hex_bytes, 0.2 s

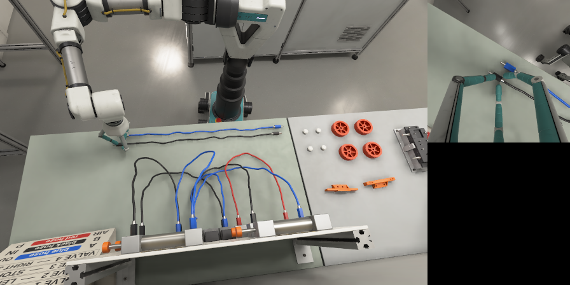R -320 884 346, -19 98 -3, 98 19 10, 23, tips 0 -15 198, 17 9 199, -17 10 199. Base. Camera 904, 6 93 37, 100 -6 0

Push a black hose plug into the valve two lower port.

8007F58178B8806800D8F8007F0807800800800800800800800800800
